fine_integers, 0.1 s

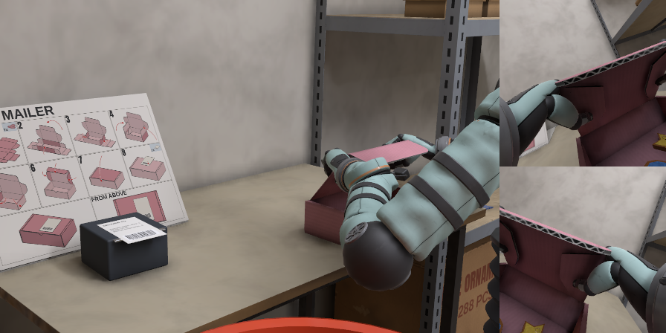R 517 -50 125, 55 53 -64, 75 0 66, 1, tips 12 32 103, 17 46 105, 3 46 104. L 515 109 125, 56 -53 -64, -75 0 -66, 2, tips 12 -32 103, 18 -46 105, 4 -46 104. Base. Camera -323 1104 471, 72 -65 -25, -67 -74 1
51705,-4999,12548,17158,21456,12822,121,1154,3185,10340,1713,4552,10510,270,4580,10422,51487,10940,12463,-17226,21409,-12718,152,1206,-3154,10314,1753,-4559,10463,439,-4572,10414,0,0,0

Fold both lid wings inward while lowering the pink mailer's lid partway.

51789,-4938,12270,17184,21465,12812,0,1109,4862,9647,1657,3309,9985,361,3826,9980,51615,10875,12293,-17244,21417,-12694,0,1156,-3955,10013,1704,-3958,10212,440,-4273,10314,3,16,0
